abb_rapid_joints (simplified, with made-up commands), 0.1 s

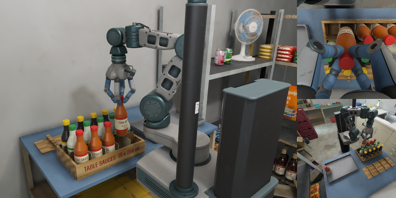R joints -11 -19 -35 128 4 87 -19, 370 113 277, 0 0 -100, 70 72 0, 19, tips 0 -19 155, 18 0 156, 0 19 156, -19 0 156. Torso joints 589. Base. Camera -469 641 613, 73 -60 -32, -63 -78 1
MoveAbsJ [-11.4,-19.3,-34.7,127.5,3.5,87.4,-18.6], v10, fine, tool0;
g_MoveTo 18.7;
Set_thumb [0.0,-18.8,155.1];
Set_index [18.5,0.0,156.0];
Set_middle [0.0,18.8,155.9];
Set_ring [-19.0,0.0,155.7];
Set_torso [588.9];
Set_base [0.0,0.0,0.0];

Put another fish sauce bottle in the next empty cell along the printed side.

MoveAbsJ [-11.2,-19.5,-34.7,129.2,2.3,85.4,-17.4], v80, fine, tool0;
g_MoveTo 3.9;
Set_thumb [0.0,5.6,139.6];
Set_index [-21.4,0.0,125.1];
Set_middle [0.0,-21.1,124.9];
Set_ring [20.0,0.0,124.7];
Set_base [0.1,0.0,0.0];
